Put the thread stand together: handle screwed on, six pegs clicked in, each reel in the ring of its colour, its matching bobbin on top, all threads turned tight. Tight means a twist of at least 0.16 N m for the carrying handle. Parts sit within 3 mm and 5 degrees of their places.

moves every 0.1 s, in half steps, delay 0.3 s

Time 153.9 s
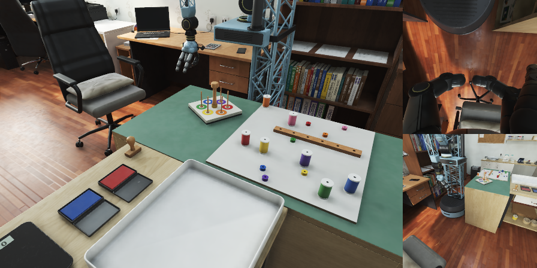C535 R475657680500600500446500416015t500479657i530623659m500517659r470622659e475472684

R500542500e502542500
R500542500e500542500
R500540500e500540500
R500542500e498542500
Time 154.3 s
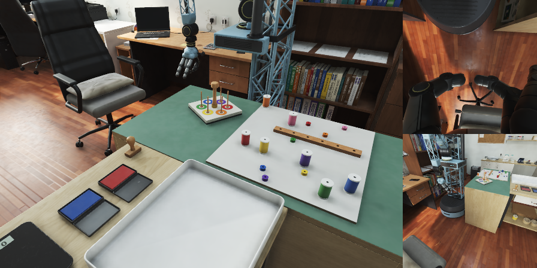C535 R475667680500600500446500416017t500479658i530624657m500519660r470625656e475484684

R500540500e500540500
R500540500e500540500
R500540500e502540500
R500542500e500544500
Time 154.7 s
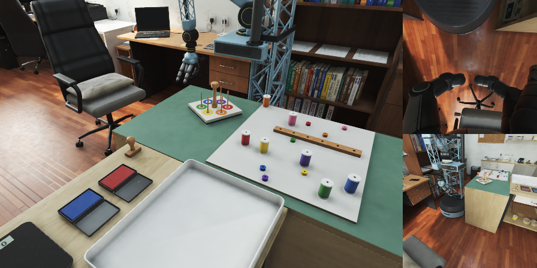C535 R475676680500600500446500416017t500479657i530624657m500519660r470625656e475492684

R500542500e500542500
R500540500e500540500
R502540500e500540500
R502540500e500540500
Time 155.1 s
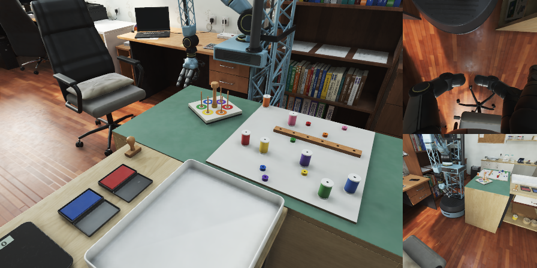C535 R475685680500600500446500416017t500479657i530624657m500519660r470625656e475501684

R500540500e502540500
R500540500e502540500
R500540500e502540498
R500536500e507536497
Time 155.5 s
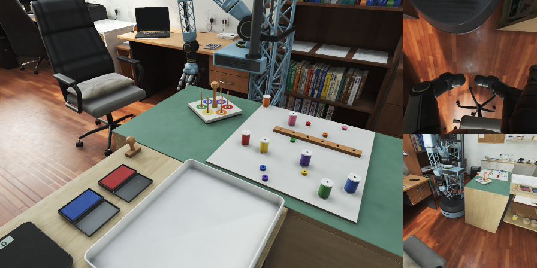C535 R475692680500600500446500416017t500479657i530625657m500519660r470625656e475508684

R500528500e509528495
R500520500e507520497
R500514500e500514498
hold
